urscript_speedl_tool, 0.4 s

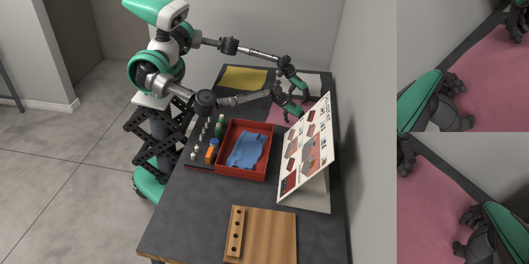R 415 960 1243, 3 100 8, 98 -2 -19, 39, tips 16 24 123, 21 75 125, 4 82 125, -13 78 122, -27 80 109. L 479 959 1422, -4 100 -8, -85 1 52, 49, tips 15 -14 124, 21 -76 125, 4 -80 125, -12 -78 122, -28 -79 109. Base. Camera 975, -3 63 78, 100 5 0

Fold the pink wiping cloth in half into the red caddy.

speedl(in_tool([0.000, -0.001, 0.004, 0.00, 0.00, 0.00]), a=5) # right
rq_move(155) # right
set_thumb([-0.003, -0.028, 0.008]) # right
set_index([0.000, 0.005, 0.003]) # right
set_middle([0.000, -0.001, 0.003]) # right
set_ring([0.000, -0.011, 0.000]) # right
set_little([0.000, -0.009, 0.000]) # right
speedl(in_tool([0.000, -0.001, -0.002, 0.00, 0.00, 0.00]), a=5) # left
rq_move(224) # left
set_thumb([0.001, -0.020, -0.006]) # left
set_index([0.000, 0.021, -0.002]) # left
set_middle([0.000, 0.022, 0.000]) # left
set_ring([0.000, 0.024, 0.000]) # left
set_little([0.000, 0.022, 0.000]) # left
set_base([0.000, 0.000, 0.000])
